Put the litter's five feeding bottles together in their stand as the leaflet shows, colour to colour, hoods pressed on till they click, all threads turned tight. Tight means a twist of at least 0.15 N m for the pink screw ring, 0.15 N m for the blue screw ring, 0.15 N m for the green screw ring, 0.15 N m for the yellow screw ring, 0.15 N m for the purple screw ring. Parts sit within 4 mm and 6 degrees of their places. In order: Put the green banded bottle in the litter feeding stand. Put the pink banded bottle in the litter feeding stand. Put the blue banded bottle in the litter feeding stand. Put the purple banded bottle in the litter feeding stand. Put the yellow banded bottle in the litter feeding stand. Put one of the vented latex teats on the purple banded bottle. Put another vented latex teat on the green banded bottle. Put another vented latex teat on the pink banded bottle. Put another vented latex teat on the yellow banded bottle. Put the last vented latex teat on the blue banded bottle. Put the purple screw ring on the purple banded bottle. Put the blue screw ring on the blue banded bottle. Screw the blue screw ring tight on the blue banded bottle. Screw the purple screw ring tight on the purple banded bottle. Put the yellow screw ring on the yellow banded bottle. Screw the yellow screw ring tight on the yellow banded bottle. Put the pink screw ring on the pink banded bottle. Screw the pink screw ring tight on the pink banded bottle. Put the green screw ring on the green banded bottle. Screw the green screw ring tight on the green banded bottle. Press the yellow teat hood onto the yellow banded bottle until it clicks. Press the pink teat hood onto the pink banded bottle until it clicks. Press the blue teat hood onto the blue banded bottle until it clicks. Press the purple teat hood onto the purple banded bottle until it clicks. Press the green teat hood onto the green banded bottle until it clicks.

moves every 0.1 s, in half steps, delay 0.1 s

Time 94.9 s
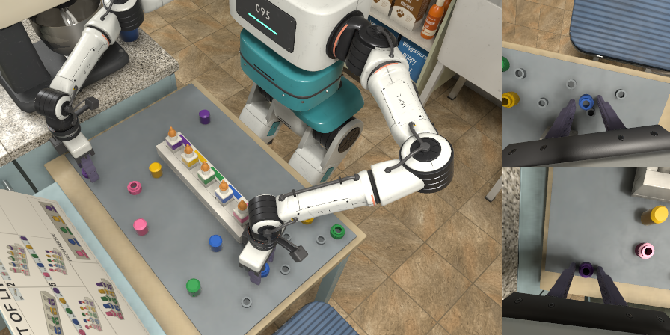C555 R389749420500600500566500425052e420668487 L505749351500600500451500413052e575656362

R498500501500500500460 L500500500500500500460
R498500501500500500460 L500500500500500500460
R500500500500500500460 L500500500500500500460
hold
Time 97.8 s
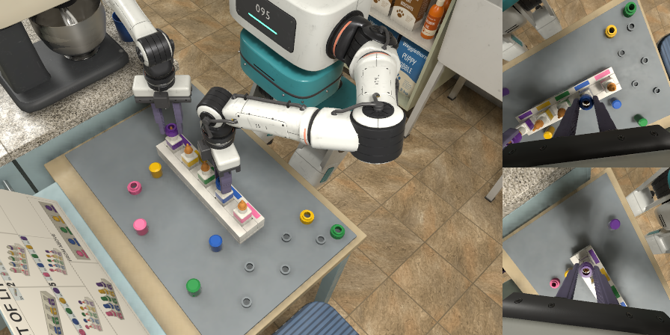C555 R447723435500600500600500502034e412651501 L482723394500600500536500407034e549639366

hold
hold
R500502500 L500502500
R500506500 L500504500
R500506500 L500506500
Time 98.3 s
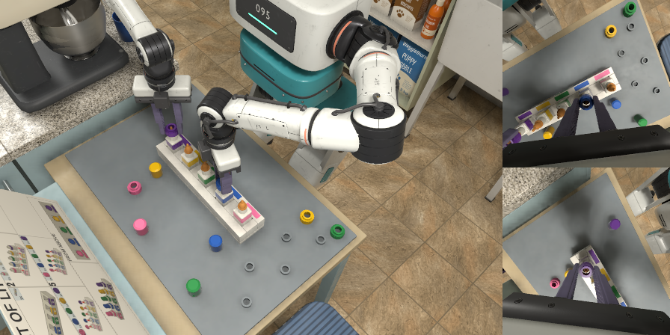C555 R447724435500600500600500502034e412651501 L482724394500600500536500407034e549639366

R500506500 L500506500
R500508500 L500508500
R500508500 L500508500
R500510500 L500510500
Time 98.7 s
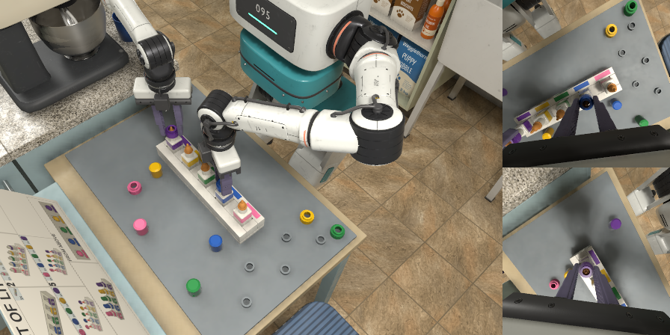C555 R447725435500600500600500502034e412652501 L482725394500600500536500407034e549640365

R500510500500504500500 L500512500500504500500
R500508500500524500500 L500508500500522500500
R499506498500550500500 L500506500500546500500
R499506498500580500500 L500506500500576500500e499508498
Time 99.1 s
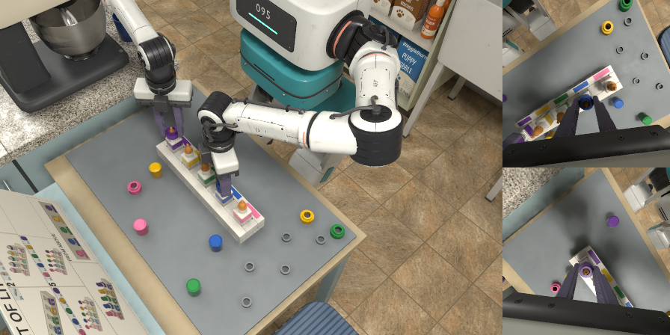C555 R447726435500600500597500476034e412652501 L482726394500600500512500401034e549641365

R499506498498600501500 L500506500500598500500
R500506500498610501500e501492502 L502506499500608500500e499510498
R498506501500612500500 L502506499502610499500
R497506499499612498500 L502506499502610499500e499512498
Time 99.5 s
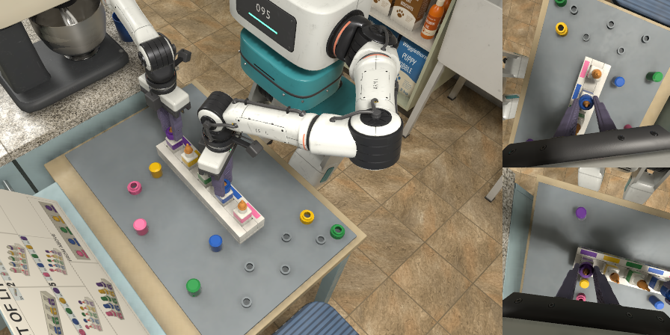C555 R447726435500600500558500418034e412651501 L482726394500600500445500416034e549643365

R497506499500612500500 L500506500500610500500
R500506500500612500500 L501506502500612500500e501510497
R500506500498612501500 L502506499500612500500
R498506501498612501500e501490502 L502506499502610499500e502506499
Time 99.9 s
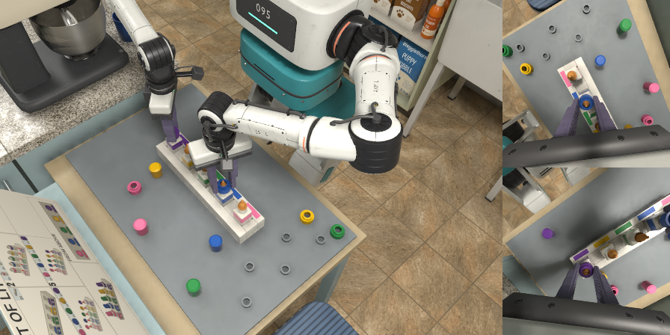C555 R447727435500600500469500405034e412650501 L482726394500600500400500494034e549645364

R497506499500612500500 L502506499502610499500
R497506499500612500500 L500506500500610500500
R498506501500612500500 L501506502500610500500e497510499
R498506501498612501500 L503506501500612500500
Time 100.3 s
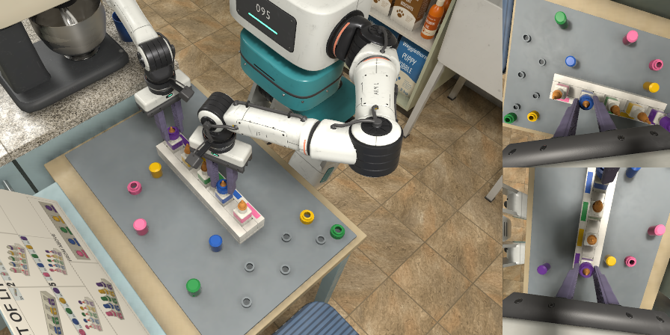C555 R447727435501600500409500459034e413648501 L482726394500600500427500569034e550646364

R498506501500612500500e504488498 L502506499500612500500e502506499
R498506501500612500500 L502506499502610499500
R498506501501612502500 L500506500501606497500
R498506501501612502500 L500506500499588498500e497504499
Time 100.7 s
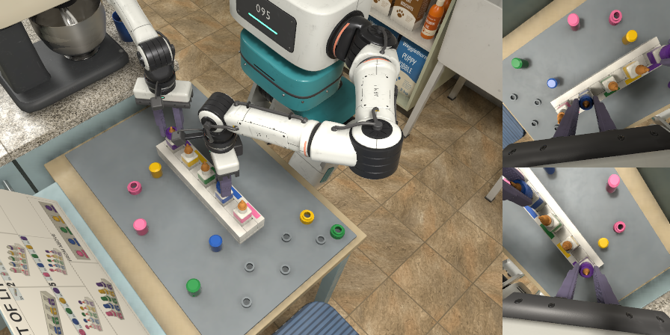C555 R447727435500600500405500531034e413645501 L482727394500600500490500599034e550648364

R498506501500612500500 L502506499500564500500
R498506501500612500500 L502506499502536499500
R500506500501612502500
R500506500501612502500e506484495
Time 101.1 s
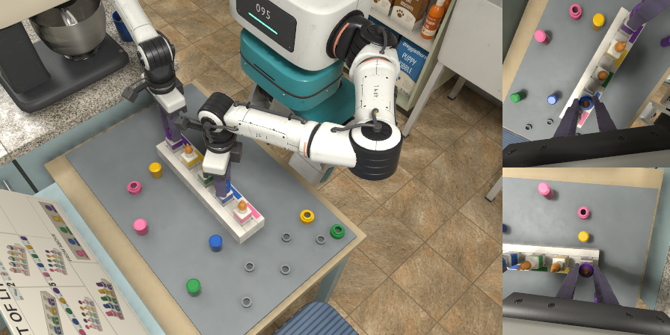C555 R447727435500600499459500591034e414644501 L482727394500600500520500598034e550648363

R498506501500612500500
R498506501500612500500
R498506501500608500500
R500506500500590500500 L502506499500500500500
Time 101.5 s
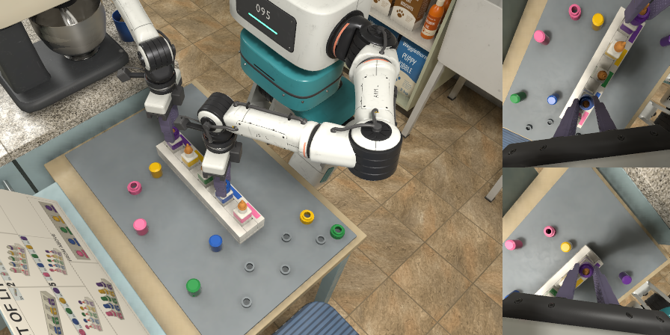C555 R447727435500600499539501592034e415641500 L482727394500600500520500598034e550648363

R500506500502568499500
R500506500502538499500e505490496
R500506500500514500500
hold
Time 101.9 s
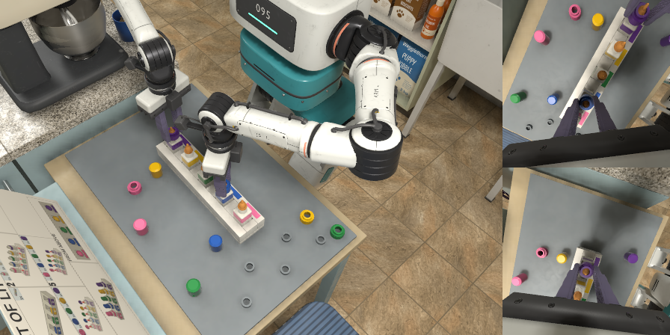C555 R447727435500600500566500575034e415639500 L482727394499600500520500598034e550648363

hold
R500506500502500499510 L500506500499500498510
hold
R500506500500500500500
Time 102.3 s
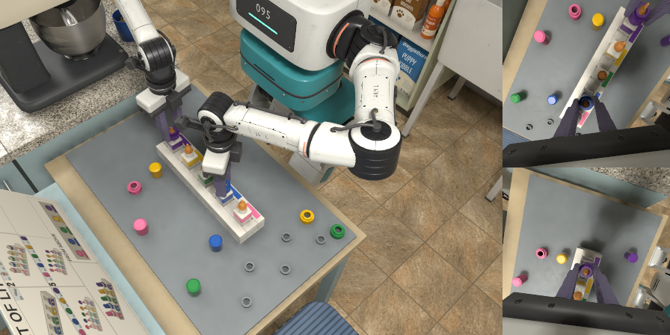C555 R447727435500600500566500575034e415639500 L482727394500600499520501598034e549648364

hold
R498500501500494500500 L500500500500496500500
R500498500500466500500 L500498500501478502500
R500498500500432500500 L500498500501454502500
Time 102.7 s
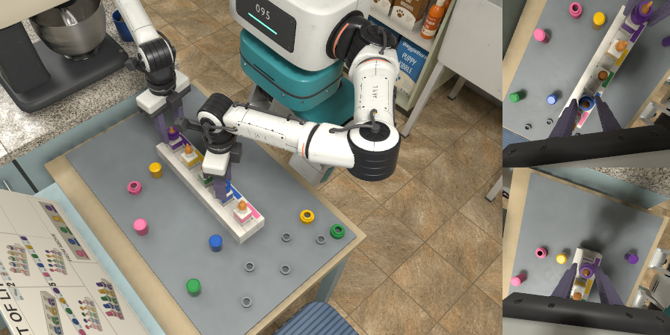C555 R447728435500600500557500582044e415639500 L482727394500600500513500599044e550648363

R500500500500408500500 L500500500500426500500e498494501
R500500500500396500500 L500498500499404498500
R500500500500392500500 L500498500500396500500e499490503
R500498500500390500500 L500500500500394500500
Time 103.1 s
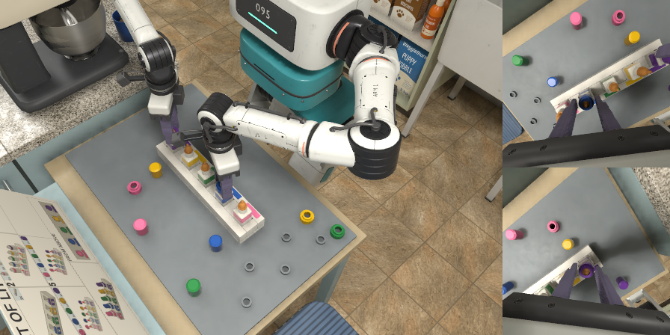C555 R447727435500600500486500599044e414642500 L482727394500600500450500586044e550647364

R500498500500390500500 L500500500500394500500
R500500500500390500500 L500498500500394500500e503488501
R500500500500388500500 L500500500500392500500
R500498500500388500500 L500498500500392500500
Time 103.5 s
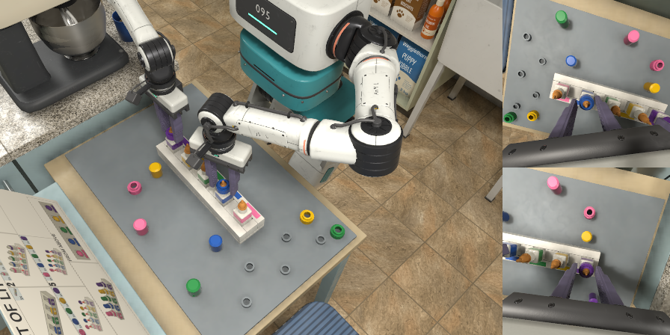C555 R447727435500600500417500556044e413645501 L482727394500600500403500523044e550645364

R500500500502390499500e499506498 L500500500500394500500e499490503
R500500500500390500500 L500500500500394500500
R500498500500390500500 L500500500500394500500
R500498500500390500500 L500500500500394500500
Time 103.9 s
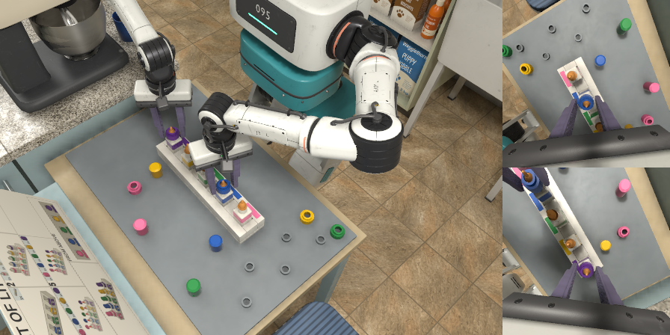C555 R447727435500600500403500476044e413647501 L482727394500600500416500446044e550644364

R500500500500390500500 L500500500500392500500e497488504
R498502501500390500500 L500500500500392500500
R500500500500390500500e501502497 L500500500500394500500
R500500500500392500500 L500500500502394499500
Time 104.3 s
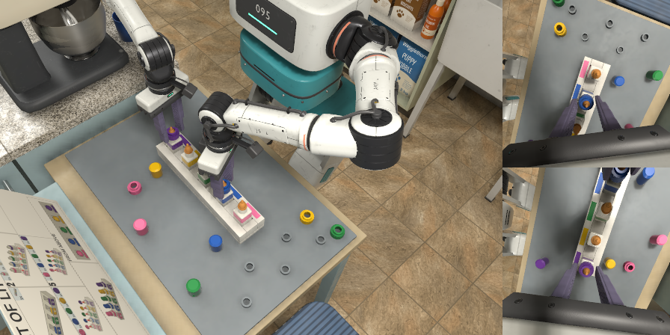C555 R447727435500600500452500412044e412649501 L482727394500600500481499402044e549642365

R500500500500400500500 L500500500502394499500e497488504
R500500500502416499500 L500500500500394500500
R500500500500452500500 L500500500500392500500
R500500500500484500500 L500500500500392500500e497490504
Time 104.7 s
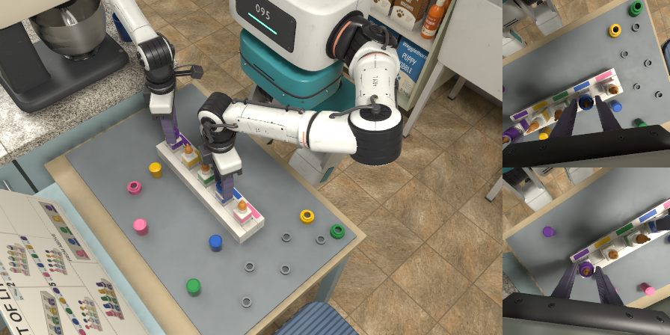C555 R447727435500600500509500400044e412650501 L482727394500600500558500418044e549640365

R500500500 L500500500500394500500
L500500500500398500500
L500500500500416500500e497488504
L500500500500440500500
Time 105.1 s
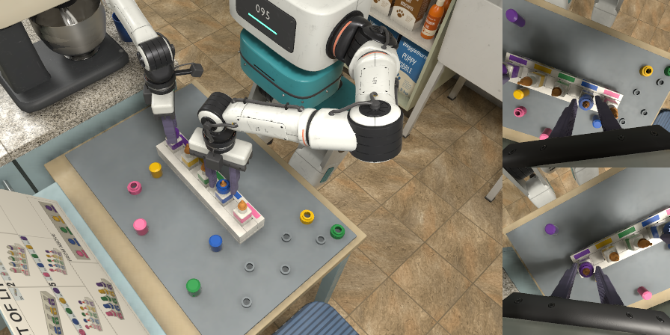C555 R447727435500600500510500401044e412650501 L482727394500600500598500478044e548638366

L500500500500468500500
hold
L500500500500498500500
hold
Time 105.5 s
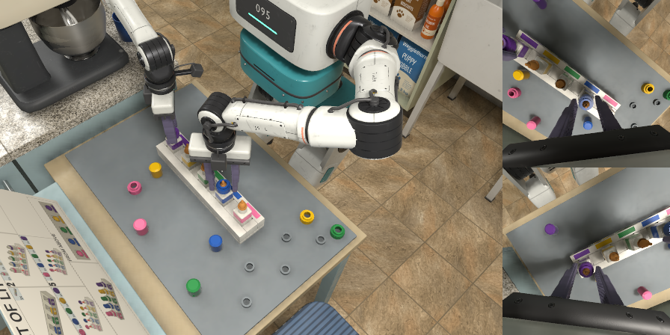C555 R447727435500600500510500401044e412650501 L482727394500600500600500493044e548637366

hold
R500500500500500500460 L500500500500502500460
R500500500500500500460 L500500500500500500460
R500500500500500500460 L500500500500500500460
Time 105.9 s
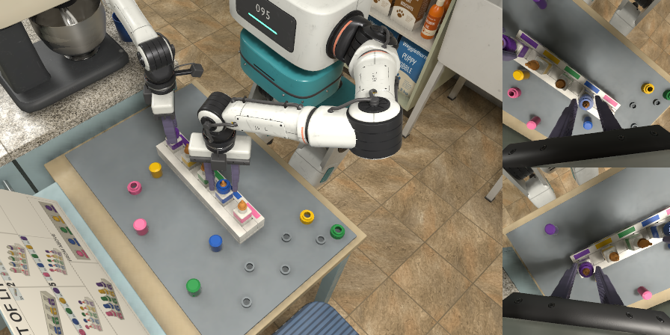C555 R447727435500600500510500401044e412650501 L482727394500600500600500493044e548637366

hold
L500500500500500500490
R500500500500500500490 L500500500500500500490
R500500500500506500490 L500500500500504500490
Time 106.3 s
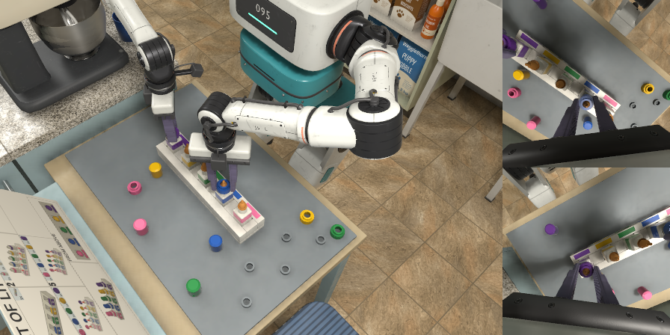C555 R447727435500600500510500401034e412650501 L482727394500600500600500493034e548637366

R500500500500534500490 L500500500500522500500
R500500500500568500500 L500500500500546500500
R500500500500592500500 L500500500500574500500e501508497
R500500500500604500500 L500500500500596500500
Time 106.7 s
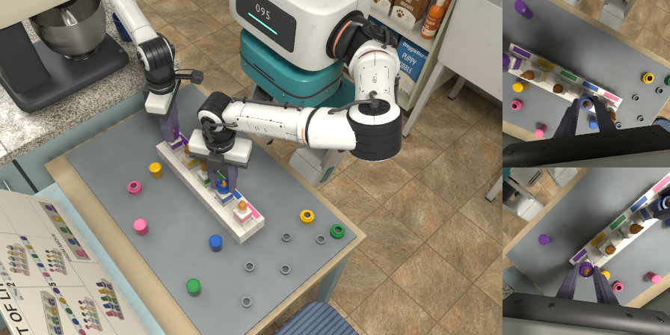C555 R447727435500600500466500406034e412649501 L482727394500600500592500460034e548638366

R500500500500610500500 L500500500500604500500e503510496
R500502500500610500500 L500502500500606500500
R500502500500610500500e504486498 L500500500500608500500e501508497
R500500500500610500500 L500500500500608500500
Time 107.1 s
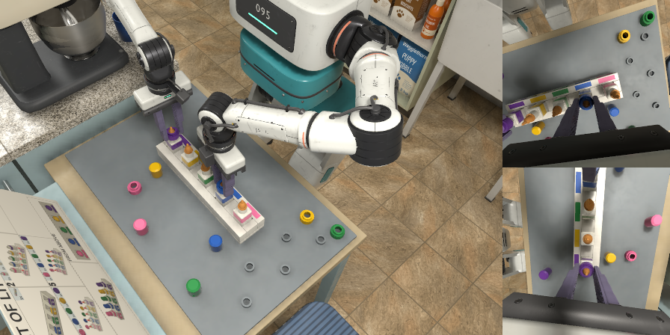C555 R447727435501600500408501461034e413648501 L482727394500600500535500406034e549641365

R500500500501610502500 L500502500502606499500e504504498
R500500500501612502500 L500502500500606500500
R500500500500612500500 L500500500500606500500
R500502500498610501500 L500500500500606500500
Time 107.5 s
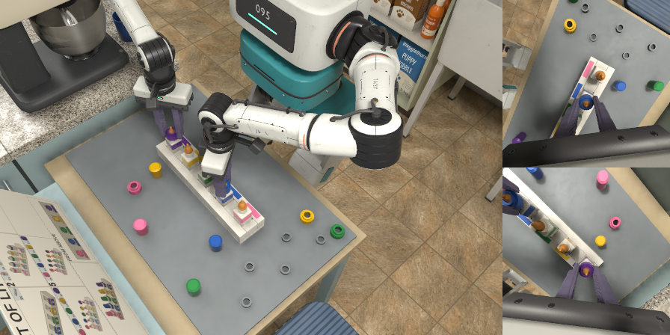C555 R447727435501600500415501552034e413646501 L482727394500600500449500414034e549643365

R500502500500610500500e504484498 L502502499500608500500e497508499
R500500500500610500500 L502502499500608500500
R500500500501610502500 L502502499499606498500
R502500499501610502500 L502500499499606498500e496506500
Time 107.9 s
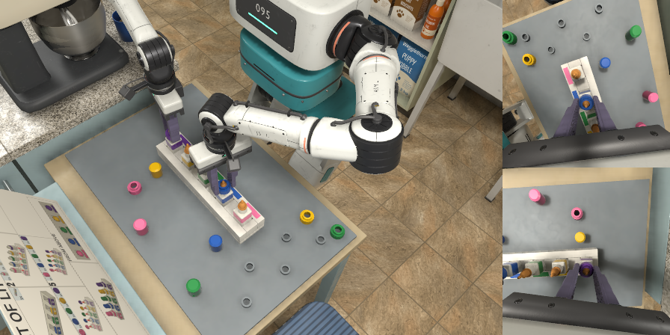C555 R447727435500600500471500596034e414643501 L482727394499600500405500468034e550645364

R500500500500610500500 L502500499499608498500
R500502500500608500500 L502500499500608500500e500502500
R500500500500600500500 L500502500500606500500
R500500500500584500500 L500502500500606500500
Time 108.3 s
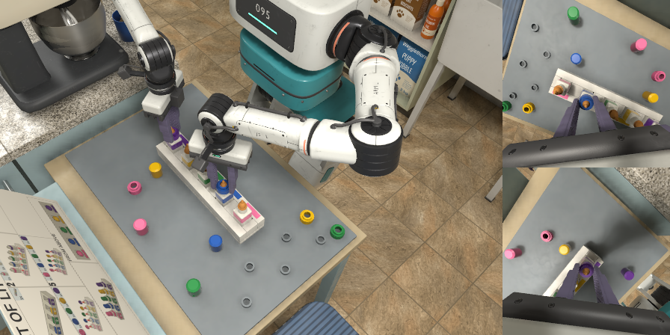C555 R447727435500600500548500588034e415640500 L482727394500600501412500547034e550646364

R500500500500550500500 L500500500500606500500e500502500
Re504492498 L502500499498606501500
L500500500498608501500
L499500498500604500500
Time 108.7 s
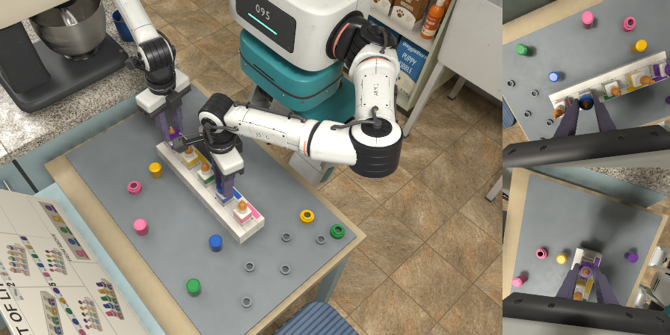C555 R447727435500600500566500575034e415639500 L482727395500600500473500596034e550647364

L499502498499584498500
L501500497500560500500
L502500499500534500500
hold
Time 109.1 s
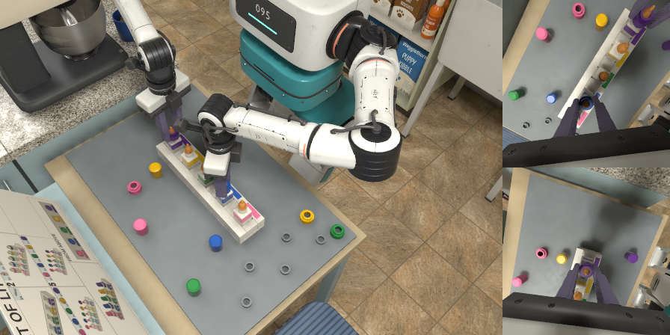C555 R447727435500600500566500575034e415639500 L482727394500600501520499598034e550649363

hold
R500500500500500500510 L500500500497500499510
hold
hold
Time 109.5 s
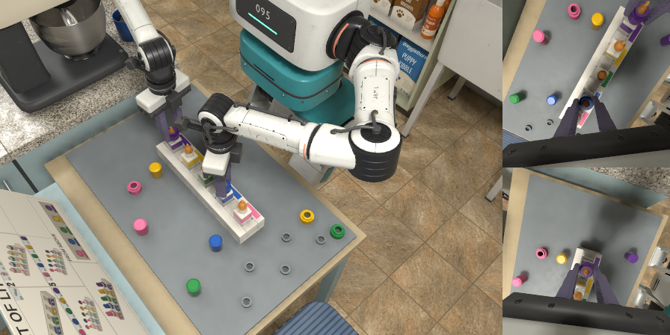C555 R447727435500600500566500575034e415639500 L482727394500600500520500598034e550649363

hold
hold
hold
R500500500500494500500 L500500500500496500500
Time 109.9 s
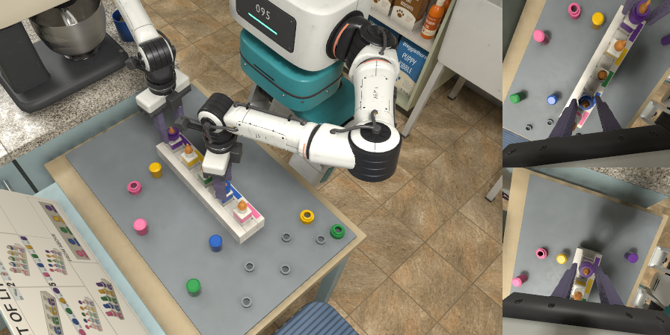C555 R447727435500600500566500575044e415639500 L482727394500600500520500598044e550649363

R500500500500466500500 L500500500500476500500e500496500
R500502500500432500500 L500500500500454500500
R500502500500408500500 L500500500500426500500e503490501
R500500500500396500500 L500502500500404500500
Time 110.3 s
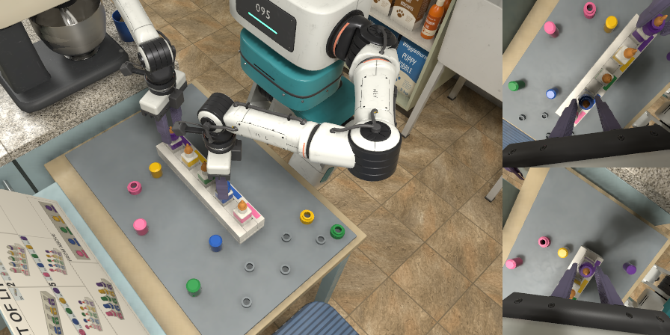C555 R447727435500600500527500596044e415641500 L482727394500600500486500599044e550647364

R500498500500390500500 L500500500500396500500
R500500500500390500500 L501500502500394500500e498494501
R500502500500390500500 L500500500500394500500
R500500500500390500500 L500500500500394500500e501488502
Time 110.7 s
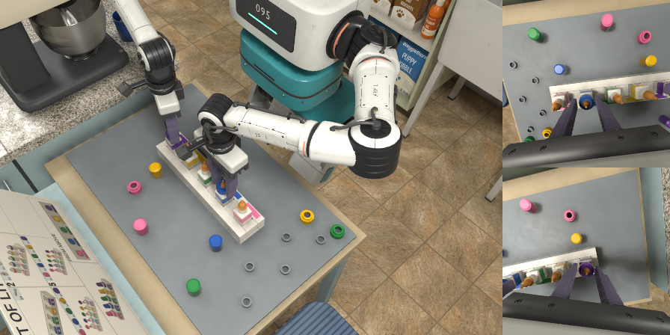C555 R447727435500600500447500585044e413644501 L482727394500600500420500560044e549646364

R500500500500390500500 L500500500500392500500
R500500500500390500500 L500498500500392500500
R500500500500388500500 L500500500500394500500
R500500500500388500500e499504498 L500500500500394500500e497490504
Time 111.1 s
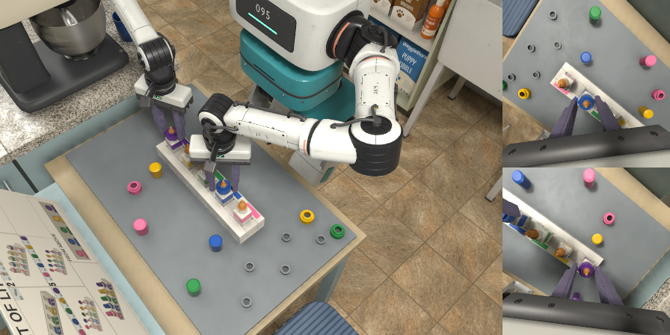C555 R447727435500600500402500517044e413647501 L482727394500600500401500483044e550645364

R500500500500390500500 L500500500500394500500
R500500500500390500500 L500500500500394500500
R500500500502390499500 L500502500500394500500e499488503
R500500500500390500500 L500500500500394500500
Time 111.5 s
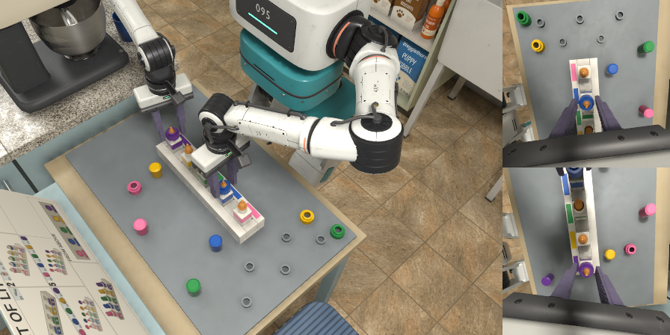C555 R447727435500600500421500439044e413649501 L482727394499600500444500417044e549643364

R500500500500390500500 L500498500500392500500
R500500500500392500500 L501500502502392499500
R500500500500400500500e501500497 L500500500502394499500e495488504
R500500500501416502500 L500500500500394500500
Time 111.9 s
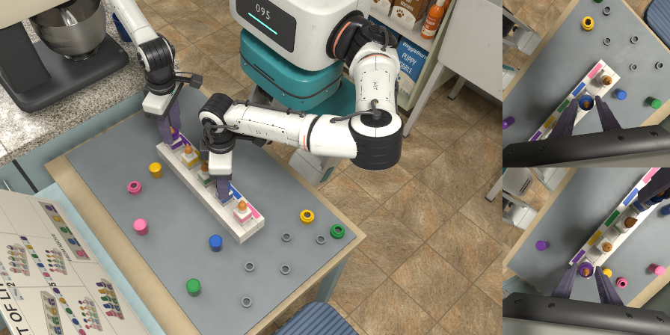C555 R447727435500600500489500401044e412650501 L482727394500600500521500402044e549641365

R500500500500450500500 L500498500500394500500
L500500500500394500500e497490504
L499500498500394500500
L500500500500396500500
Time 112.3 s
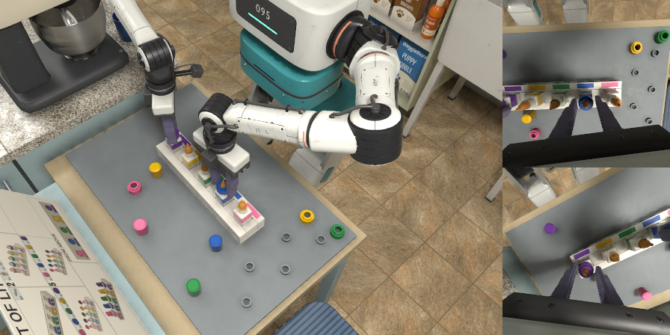C555 R447727435500600500511500401044e412650501 L482727394500600500585500447044e549639366

L501500502500414500500e497490504
L500500500500440500500
L500500500500468500500
hold
